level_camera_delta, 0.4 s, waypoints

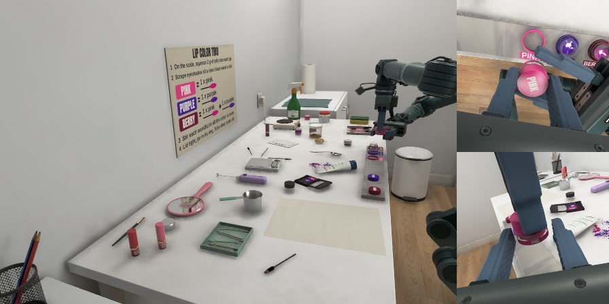R 551 345 1134, -70 0 -72, -72 1 70, 43. L 548 316 1132, 0 100 1, 49 -1 87, 33. Base. Camera 458, -2 32 95, 100 5 0

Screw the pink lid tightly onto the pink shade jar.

R498501497500500500500 L500500500500500500467 B500500500
